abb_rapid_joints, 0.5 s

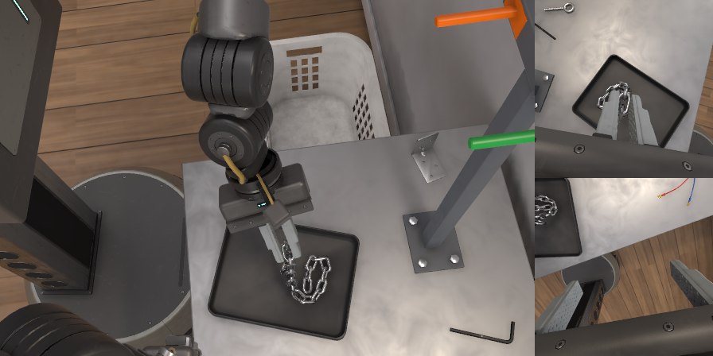R joints -17 132 22 130 -62 29 152, 375 -411 1109, 0 0 -100, 0 -100 0, 110. L joints 99 -10 -100 93 -54 -14 -68, 476 -199 986, 26 -47 -84, -96 -22 -17, 13. Torso joints 739. Camera 498 -418 1778, -6 38 -92, 100 1 -6
T_ROB_R: MoveAbsJ [-17.1,131.6,22.4,129.7,-62.3,29.3,151.7], vmax, fine, tool0;
T_ROB_R: g_MoveTo 110.0;
T_ROB_L: MoveAbsJ [98.5,-10.0,-99.8,92.5,-53.6,-13.5,-68.2], vmax, fine, tool0;
T_ROB_L: g_MoveTo 13.2;
Set_torso [739.1];

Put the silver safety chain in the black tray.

T_ROB_R: MoveAbsJ [-17.1,131.7,22.5,129.7,-62.3,29.4,151.7], vmax, fine, tool0;
T_ROB_L: MoveAbsJ [91.2,-12.2,-106.6,91.4,-50.2,-17.2,-69.5], vmax, fine, tool0;
T_ROB_L: g_MoveTo 0.0;
